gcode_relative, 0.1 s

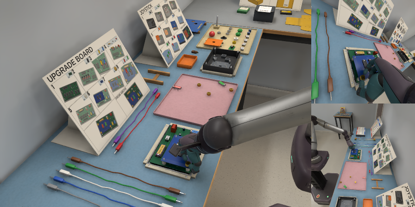R 442 252 30, -1 0 -100, 71 -71 -1, 11, tips 18 28 106, 18 65 108, 6 45 64, -10 41 57, -22 42 51. Base. Camera 276 859 693, 33 -75 -57, -92 -39 -3

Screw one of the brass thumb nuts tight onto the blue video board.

G91 G1 X0.1 Y0.1 Z-0.4 A0.1 B0.0 C10.1 S11.6
M100 (middle) 0.0 0.3 1.2
M100 (ring) 0.0 0.3 1.0
